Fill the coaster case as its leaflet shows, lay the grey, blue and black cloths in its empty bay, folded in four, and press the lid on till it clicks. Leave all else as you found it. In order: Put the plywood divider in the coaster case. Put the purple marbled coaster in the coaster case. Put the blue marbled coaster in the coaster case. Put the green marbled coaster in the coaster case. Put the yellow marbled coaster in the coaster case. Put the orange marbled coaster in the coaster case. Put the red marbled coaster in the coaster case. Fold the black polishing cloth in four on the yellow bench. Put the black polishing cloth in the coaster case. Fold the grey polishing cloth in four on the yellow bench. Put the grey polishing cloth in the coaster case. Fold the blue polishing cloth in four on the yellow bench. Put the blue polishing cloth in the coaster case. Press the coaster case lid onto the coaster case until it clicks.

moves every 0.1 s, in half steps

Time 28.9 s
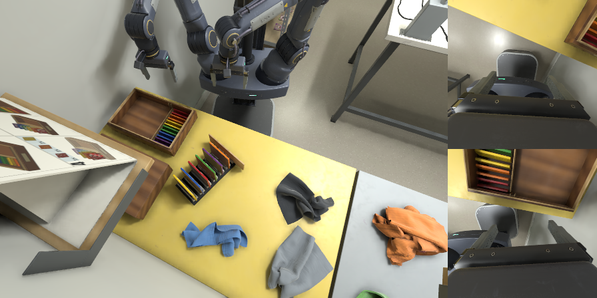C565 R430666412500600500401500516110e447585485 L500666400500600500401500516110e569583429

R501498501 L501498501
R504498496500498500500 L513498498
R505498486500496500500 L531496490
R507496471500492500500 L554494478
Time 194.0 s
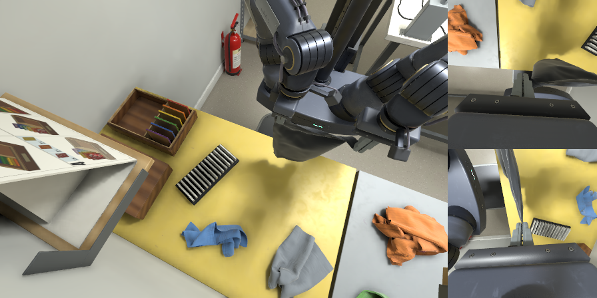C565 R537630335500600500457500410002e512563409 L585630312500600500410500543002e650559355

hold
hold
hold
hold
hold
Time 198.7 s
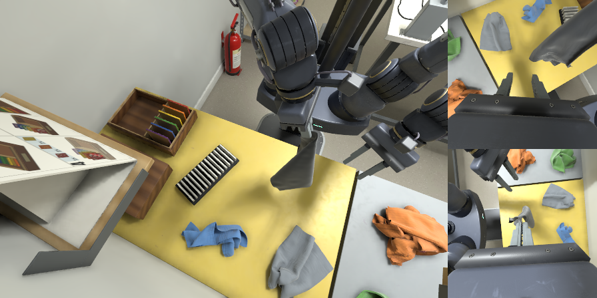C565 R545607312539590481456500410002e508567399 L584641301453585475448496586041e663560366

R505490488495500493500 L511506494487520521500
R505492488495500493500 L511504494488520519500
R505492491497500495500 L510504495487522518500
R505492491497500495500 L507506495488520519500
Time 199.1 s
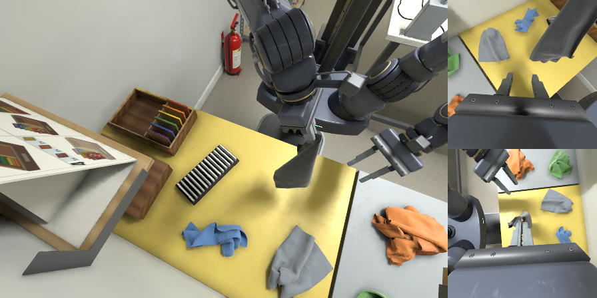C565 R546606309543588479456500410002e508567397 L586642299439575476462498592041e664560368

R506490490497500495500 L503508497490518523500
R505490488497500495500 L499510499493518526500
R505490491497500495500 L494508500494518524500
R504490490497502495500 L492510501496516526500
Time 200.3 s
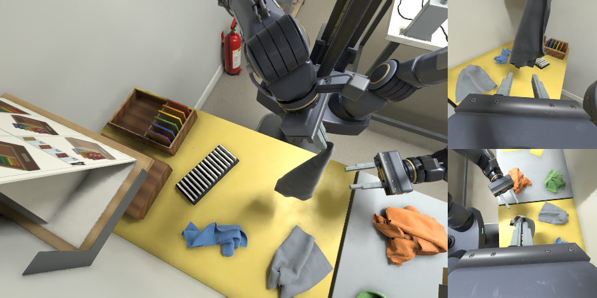C565 R549601301553581474456500410002e507570392 L583648297404529498497496600041e652566339

R504490490495502493500 L497510500497516527500
R505490491497502495500 L496510499497516527500
R505490491497500495500 L496508502496514526500
R505492494497500495500 L497506503497512521500e487536451
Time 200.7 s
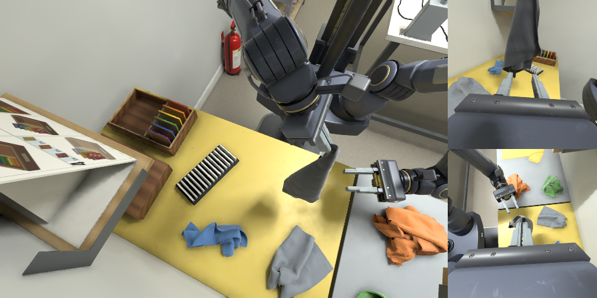C565 R550599299556578472456500410002e506571391 L583650297401512508508498600041e650574325

R501496496498500496500 L499504501498510514500
R500496500 L499502501499506507500
hold
hold
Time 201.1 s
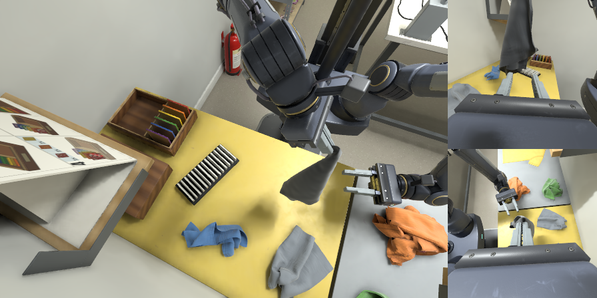C565 R550598298558577472456500410002e506571390 L582651296401503514514500599041e649578321

R500500503
L500498503
hold
hold
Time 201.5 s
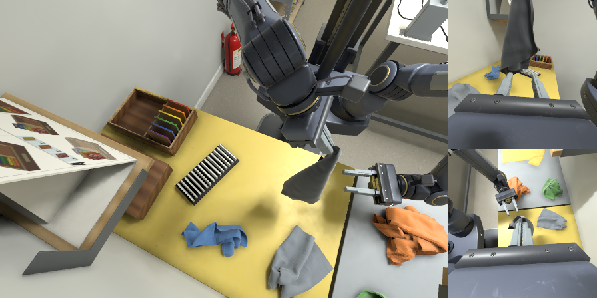C565 R550598298558577472456500410002e506571390 L582651297401504513513500599041e649578321

hold
hold
hold
hold
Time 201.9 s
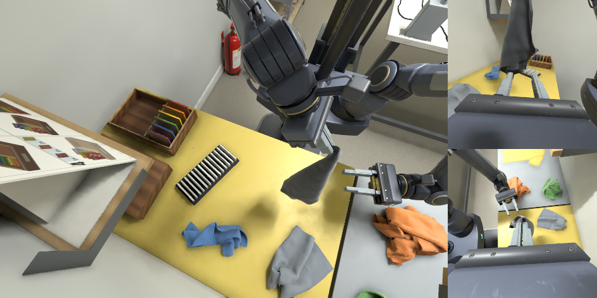C565 R550598298558577472456500410002e506571390 L582651297401504513514500599041e649578321

R500498503
hold
hold
hold
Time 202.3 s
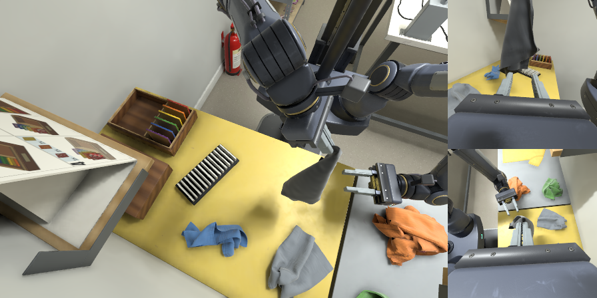C565 R550598298558577472456500410002e506571390 L582651297401504513513500599041e649578321

hold
L497498503
hold
hold
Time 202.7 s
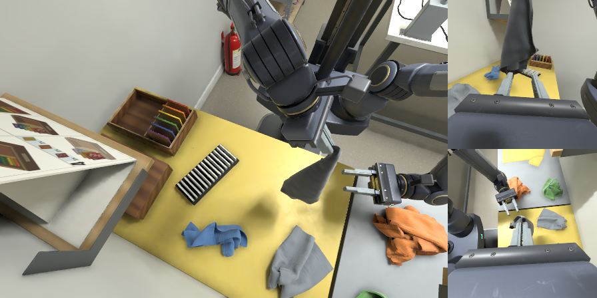C565 R550598298558577472456500410002e506571390 L582651297401504513514500599041e649578321

hold
hold
hold
hold
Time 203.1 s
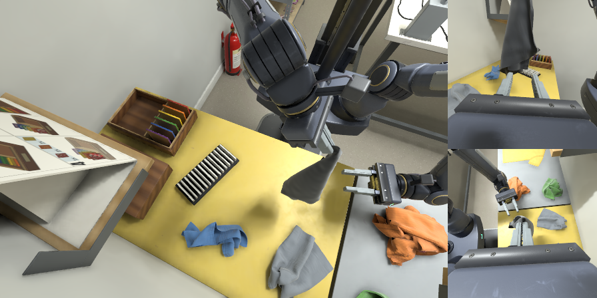C565 R550598298558577472456500410002e506571390 L582651297401504513514500599041e649578321

hold
hold
hold
hold
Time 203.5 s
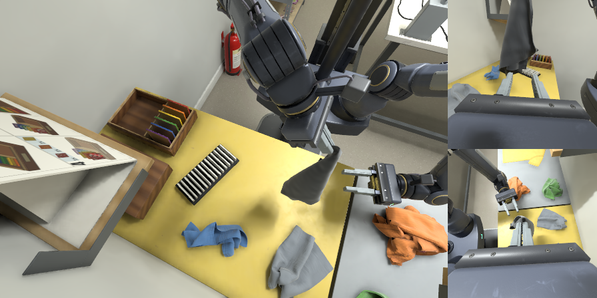C565 R550598298558577472456500410002e506571390 L582651297401504513513500599041e649578321

hold
hold
hold
hold
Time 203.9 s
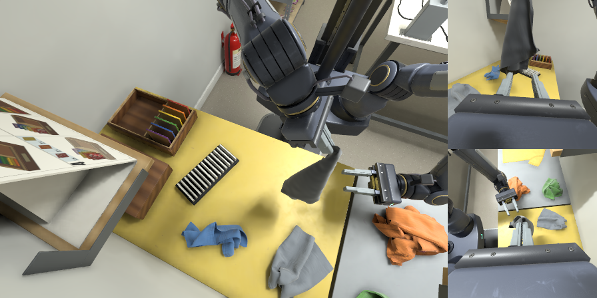C565 R550598298558577472456500410002e506571390 L582651297401504513513500599041e649578321

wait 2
R500498503500506500500
R500498503500510500500 L500498500
R502498504500518500500 L500496497500498500500
R502500504500522500500 L500494494
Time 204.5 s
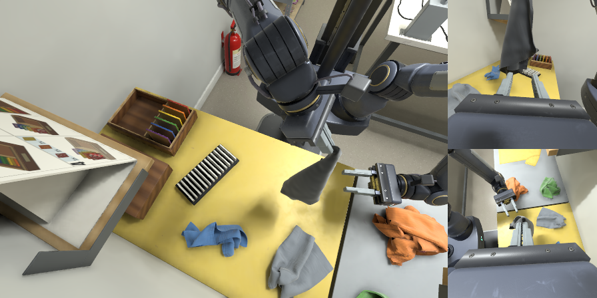C565 R550598298556577468450500413002e507570393 L582651296401504513513500599041e649578321

R502498504499524499500 L498494496
R500498503500524500500 L498494496499498499500
R499498504500524500500 L500494494
R500498506500524500500 L500494494500498497500
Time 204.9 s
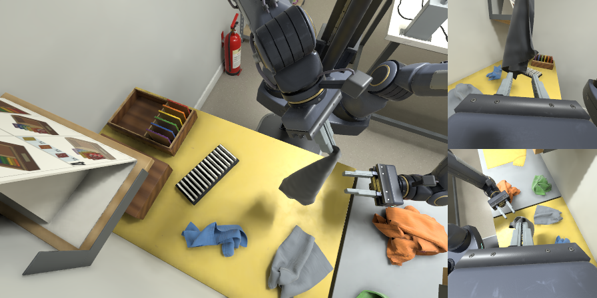C565 R551598298550577460438500422002e508567398 L582650295401504512512500599041e649577322

R502498504500524500500 L500494494
R502498504499524501500 L498494496
R502498504499524501500 L500494494500498500500
R502498504500526500500 L498494496
